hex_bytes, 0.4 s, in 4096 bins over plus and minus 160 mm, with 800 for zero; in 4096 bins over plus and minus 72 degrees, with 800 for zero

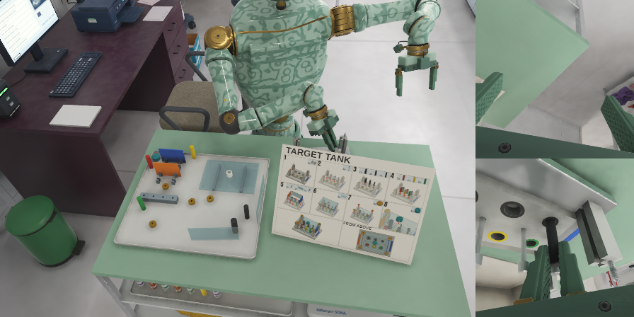R 267 979 954, 38 83 -41, 73 0 68, 11. L 550 825 1053, 8 92 -38, 98 0 21, 110. Base. Camera 1056, -6 73 68, 100 8 0

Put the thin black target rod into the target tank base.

8057FD7FC800800800C40800800800800800800000800800800
